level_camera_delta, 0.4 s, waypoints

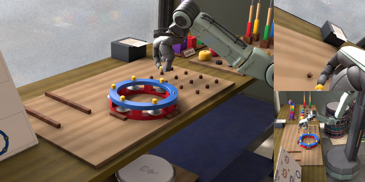R 97 477 1293, 0 100 1, -34 -1 94, 2, tips 22 40 128, 25 68 131, 8 53 78, -14 50 70. Camera 1320, 0 40 92, 100 -1 0

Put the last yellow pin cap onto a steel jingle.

R518481361499449499498t500503499i501496498m500500500r500500500
